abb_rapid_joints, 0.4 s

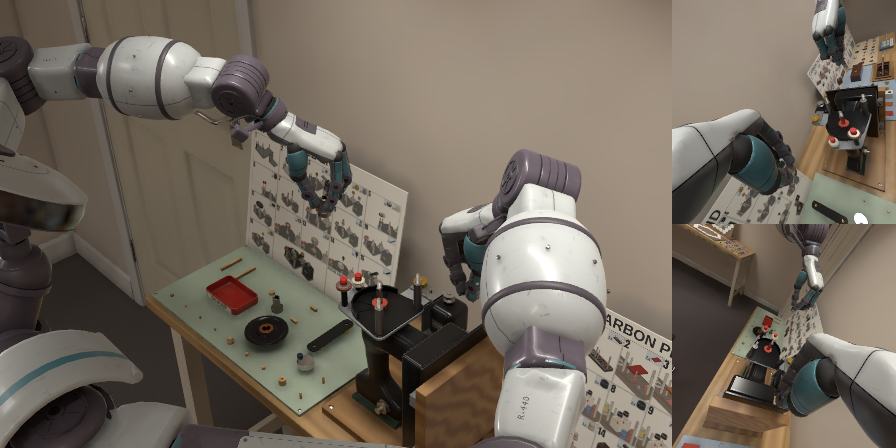R joints 122 60 -78 98 116 -78 -39, 696 -256 1135, -1 -4 -100, 20 98 -5, 0, tips 21 49 153, 25 68 155, 9 55 85. L joints 139 52 -101 113 90 -53 23, 710 101 1132, 4 -4 -100, -75 66 -5, 4, tips 21 -46 154, 35 -70 156, 9 -69 154. Torso joints 425. Base. Camera -111 -909 1948, 53 63 -56, 75 -67 -4
T_ROB_R: MoveAbsJ [121.6,59.7,-77.9,98.4,115.6,-77.7,-38.6], vmax, fine, tool0;
T_ROB_R: g_MoveTo 0.0;
T_ROB_R: Set_thumb [20.8,48.7,153.3];
T_ROB_R: Set_index [24.5,68.5,154.8];
T_ROB_R: Set_middle [8.6,55.0,84.6];
T_ROB_L: MoveAbsJ [139.5,51.8,-100.9,113.1,89.6,-52.9,23.5], vmax, fine, tool0;
T_ROB_L: g_MoveTo 3.7;
T_ROB_L: Set_thumb [20.8,-45.6,153.6];
T_ROB_L: Set_index [34.8,-70.3,155.6];
T_ROB_L: Set_middle [9.0,-69.2,154.2];
Set_torso [424.6];
Set_base [0.0,0.0,0.0];

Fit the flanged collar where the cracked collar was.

T_ROB_R: MoveAbsJ [121.6,59.8,-77.9,98.5,115.6,-77.6,-38.7], vmax, fine, tool0;
T_ROB_R: Set_thumb [21.4,52.4,152.3];
T_ROB_R: Set_index [24.5,65.4,153.9];
T_ROB_R: Set_middle [8.6,55.0,84.1];
T_ROB_L: MoveAbsJ [140.6,41.7,-100.8,114.9,82.8,-54.2,39.5], vmax, fine, tool0;
T_ROB_L: g_MoveTo 0.0;
T_ROB_L: Set_thumb [22.7,-58.6,149.6];
T_ROB_L: Set_index [33.0,-62.8,152.7];
T_ROB_L: Set_middle [8.9,-64.1,152.2];
Set_base [-0.1,0.1,0.0];
